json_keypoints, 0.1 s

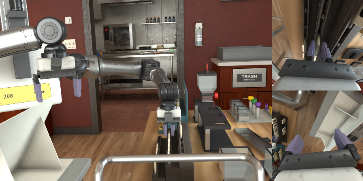R 552 45 357, 0 0 -100, 0 -100 0, 94. L 404 508 107, 0 0 -100, 57 82 0, 18. Base. Camera 1329 -110 508, -87 45 -19, 46 88 -5
{"right": {"points": [552.0, 45.4, 477.4, 552.0, 102.4, 357.5, 552.0, -11.6, 357.4]}, "left": {"points": [403.9, 508.4, 227.1, 415.1, 524.0, 107.1, 393.5, 492.8, 107.0]}, "base": [0.0, 0.0, 0.000]}

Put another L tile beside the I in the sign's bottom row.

{"left": {"points": [403.9, 508.4, 227.3, 410.0, 516.6, 107.3, 398.7, 500.2, 107.3]}}
